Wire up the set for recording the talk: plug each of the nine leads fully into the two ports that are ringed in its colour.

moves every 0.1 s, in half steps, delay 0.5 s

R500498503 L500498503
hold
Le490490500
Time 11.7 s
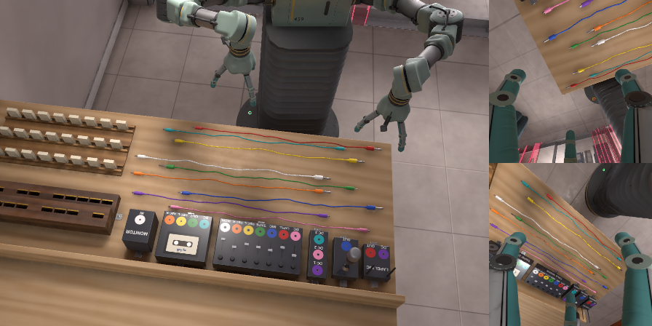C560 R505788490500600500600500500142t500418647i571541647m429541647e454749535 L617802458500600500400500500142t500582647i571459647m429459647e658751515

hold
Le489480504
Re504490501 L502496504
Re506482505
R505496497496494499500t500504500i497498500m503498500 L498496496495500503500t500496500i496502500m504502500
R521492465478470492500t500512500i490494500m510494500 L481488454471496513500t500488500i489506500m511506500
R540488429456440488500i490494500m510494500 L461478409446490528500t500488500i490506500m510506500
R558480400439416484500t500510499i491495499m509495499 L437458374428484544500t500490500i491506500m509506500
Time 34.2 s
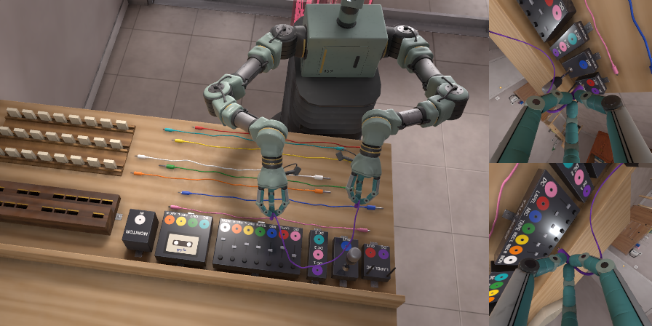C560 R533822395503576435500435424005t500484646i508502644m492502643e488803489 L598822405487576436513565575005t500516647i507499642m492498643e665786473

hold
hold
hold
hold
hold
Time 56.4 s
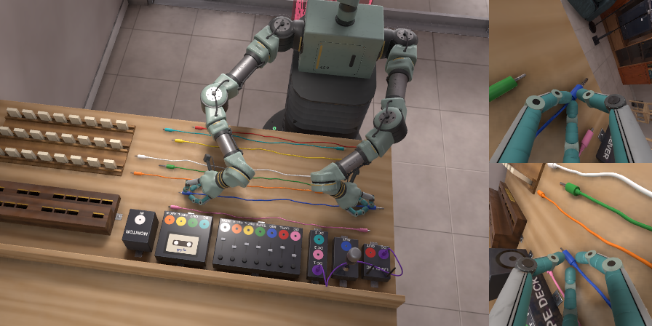C560 R462871438427568506567573493020t500481647i516508646m485509646e484822501 L614872423573568494568427494009t500520647i508498644m492498643e626811467

hold
hold
Rt500501499
hold
hold
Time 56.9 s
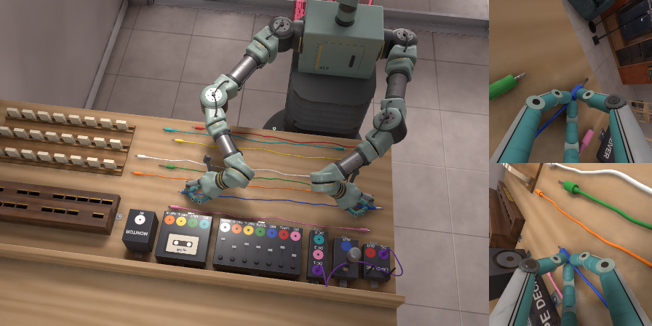C560 R462873438427568507568573494006t500484647i509502644m492501643e484822501 L614873423573568494568427494009t500520647i508498644m492498643e626811467

R512466502495506493500 L497478503496496505500
R527436499489512488500 L492456504494492508500
R562412491478522480500 L489430504487486516500
R601410484470530470500 L493416505484482523500
R637420474462536464500 L505412504480476530500
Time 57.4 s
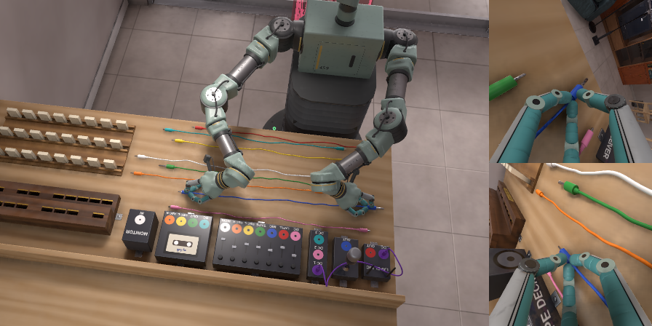C560 R462872438427568507568573493006t500485646i509502644m492501643e484822501 L614872423573568494568427494009t500520647i508498644m492498643e626811467

R659432466460540460500 L520414501477472535500
R668442464459542459500 L528420500476470539500
R672448462457542458500 L535424498472468541500
R672448462457542458500 L537426499473468543500e607452504
R674450463456542459500 L538428500473468543500
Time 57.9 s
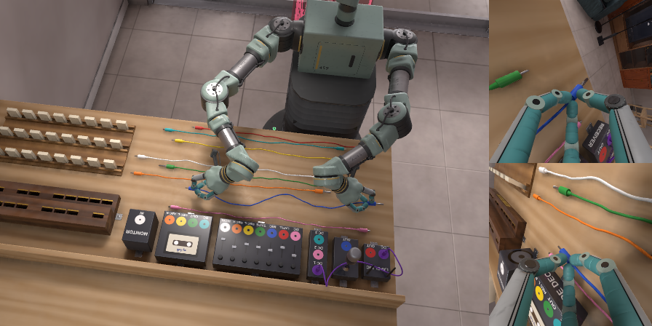C560 R469863436434575506573566481006t500485646i509502644m492501643e485815500 L612865423569572494573431501009t500520647i508498644m492498643e628803467

R673448465457542458500 L538428500473468543500
R674450463457540458500 L538430500472466541500
R671450464456540456500 L538430500472466541500
R672452462454540458500e560492474 L538430500472468541500
R671452464454542458500 L538428500473468543500
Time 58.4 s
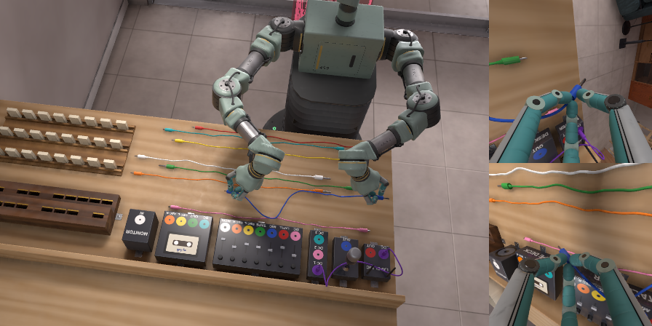C560 R504851427459591496575531442005t500485646i509502644m492501643e495803493 L617849423547588492586457529008t500520647i508498643m492498643e645789467

R673452465457542458500 L538430500473468543500
R673454465457542458500 L538430500473468543500
R673452465457540458500 L537432502472468541500
R673454465456540456500 L537430502472468541500
R671456461456540456500 L536430501472468541500
